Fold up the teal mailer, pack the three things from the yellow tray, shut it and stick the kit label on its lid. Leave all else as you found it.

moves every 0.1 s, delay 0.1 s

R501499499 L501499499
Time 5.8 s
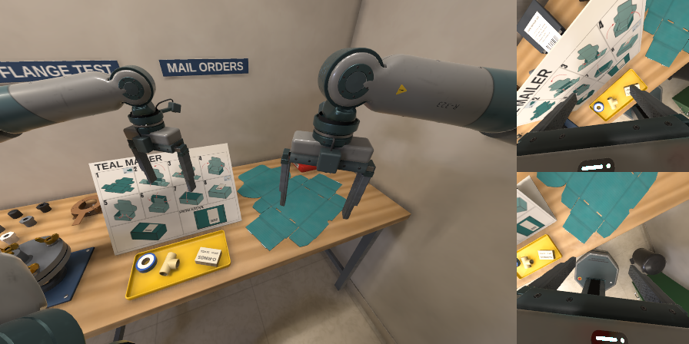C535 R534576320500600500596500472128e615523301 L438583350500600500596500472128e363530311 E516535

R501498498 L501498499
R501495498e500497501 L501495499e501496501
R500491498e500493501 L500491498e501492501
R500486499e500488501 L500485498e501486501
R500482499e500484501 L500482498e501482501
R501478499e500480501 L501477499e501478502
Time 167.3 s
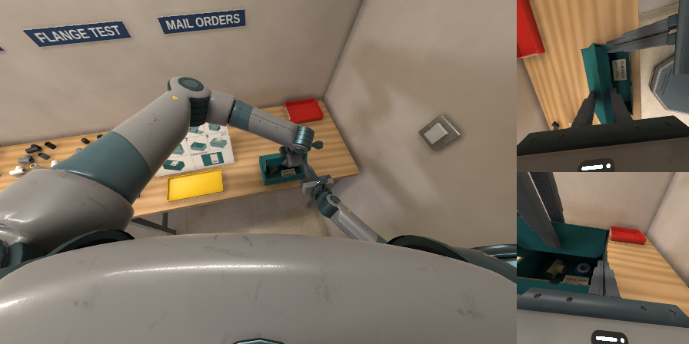C563 R558686358482536591598501519002e617640229 L532674357494595532519533407034e457580341 E501563

R499499498501500500510
R499499498501500500507
hold
hold
R502493486500499501507e509494492
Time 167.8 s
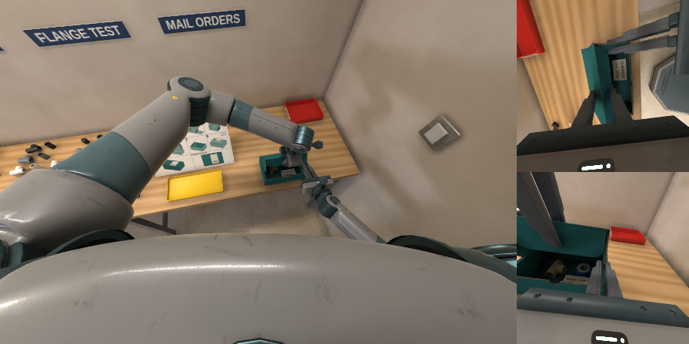C563 R558686358482536592598501519008e616640228 L532674357494595532519533407034e457580341 E501563

R507482462e519484472
R519476449501499499500e528474458
R535477454502498498500
R548482475506495495500 L499503496505500501500
R554486496511490491500 L500509492513500503500
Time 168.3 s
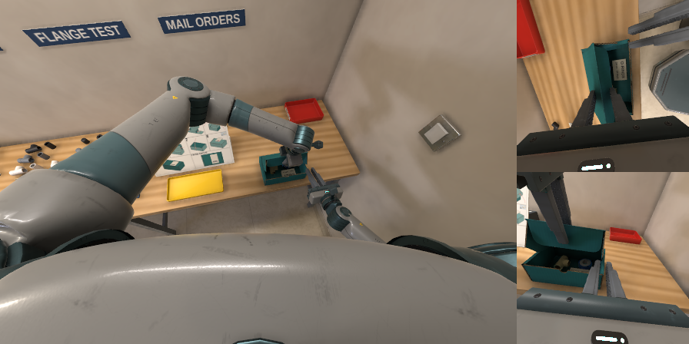C563 R569678342480534592598499522015e628629213 L532674357494594533519534408034e457580341 E501563

R546488517514487488500 L501515489519500504500e528514490
R527484539514486487503 L501517489521500504500
R509479555513487487508 L501516491521500504500
R499475563513487487500 L500516492520500504500e524533481
R499476560513487488504e483523549 L500516493519500504500e519541477
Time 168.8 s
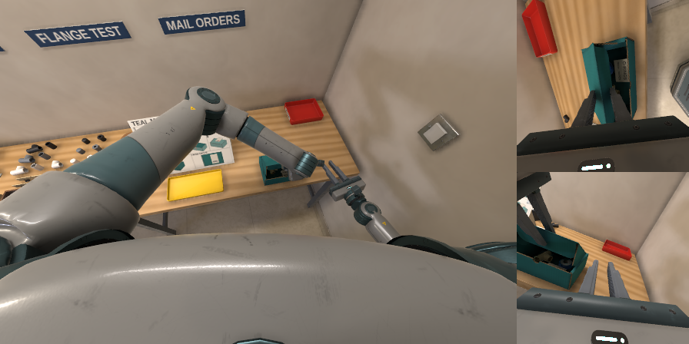C563 R580672356467521592590477538023e624634219 L532680354489581558516559421034e468588336 E501563

R501476557513487488500e477523549 L500517493519500504500e515545473
R501480543511490491500e480517540 L500513493510500502500e506533480
R500489519505496495500e492507520 L500508492492500498500
R499498498500500500500e500500501 L500502492477500495504
R498501492 L500499493472500494500
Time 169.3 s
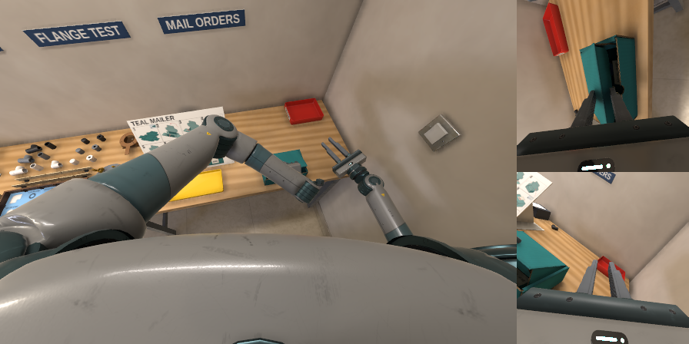C563 R581665374456513589580460545027e618639231 L533685350487577563515564425036e467598330 E501563

L500499492474500494508
L500500493476500495500
L501501493477500495504
L501502493477500495500
L501503493478500495503
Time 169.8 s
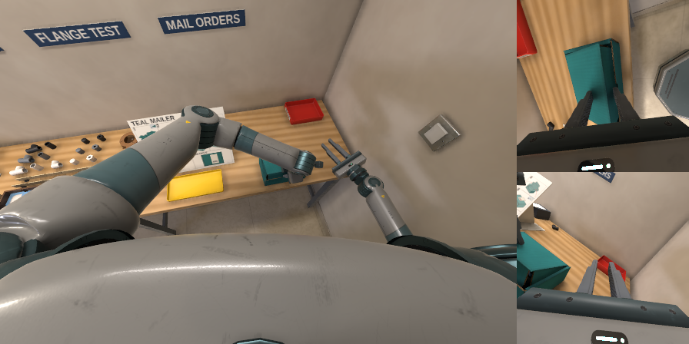C563 R581665373457513589580461545027e618639230 L533686347494595530519531407049e457595335 E501563

L500506493478500495500
L500509494479500495503
L500514494479500495500
L500515496485500496500
L499512498494500499500
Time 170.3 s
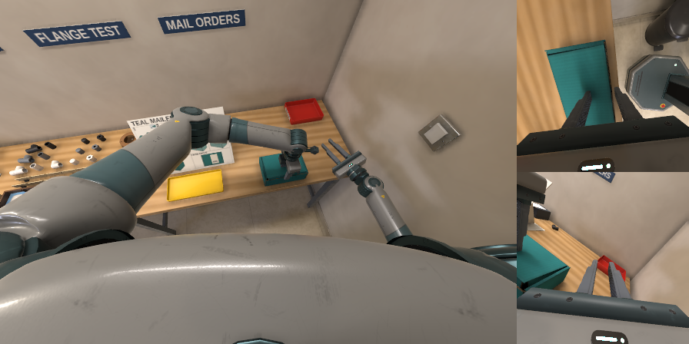C563 R581665373457513589580461545027e618639230 L534689345500600501520501402056e453598334 E501563

L499506499501500500500
L499502499503500501500
L499501499501500500503
hold
L498501499500500500500
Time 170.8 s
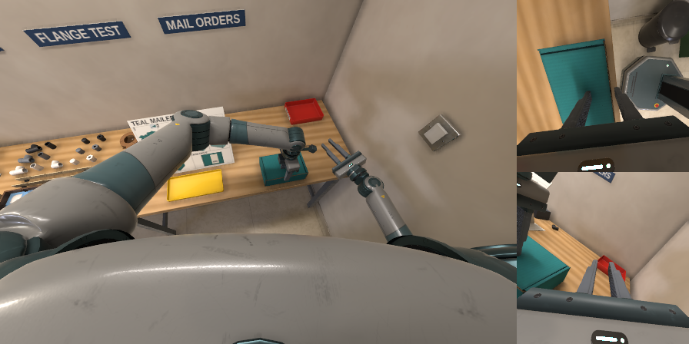C563 R581665374457513589580461545027e618639230 L534691345501600500520500402059e453599334 E501563

R499499499
hold
hold
hold
hold
L497478498e497486508
